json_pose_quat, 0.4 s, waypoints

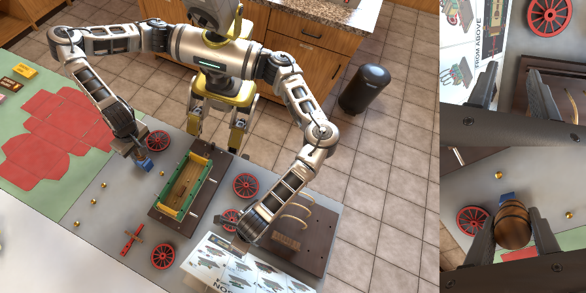R 435 -132 217, 0 0 -100, 97 -24 0, 38. L 559 284 144, -1 0 -100, -98 20 1, 36. Base. Camera 697 235 953, -45 -14 -88, -34 94 2
{"right": {"position": [0.435, -0.132, 0.217], "rotation": [0.001, 0.789, 0.615, 0.001], "gripper": 0.038}, "left": {"position": [0.559, 0.284, 0.144], "rotation": [0.002, 0.632, -0.775, -0.003], "gripper": 0.036}, "base": [0.000, 0.000, 0.000]}

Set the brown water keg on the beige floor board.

{"right": {"position": [0.434, -0.029, 0.239], "rotation": [-0.002, 0.771, 0.637, -0.001], "gripper": 0.030}}
